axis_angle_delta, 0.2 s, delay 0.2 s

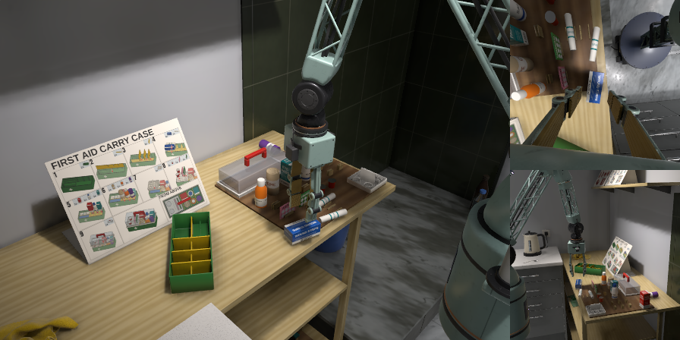R 508 237 117, 1 2 -100, -97 25 0, 69. Camera -123 1015 847, 62 -58 -52, -69 -73 0

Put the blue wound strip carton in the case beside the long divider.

position: -0.1 -0.3 -1.2; rotation: -0.94 0.34 -0.01 1.1
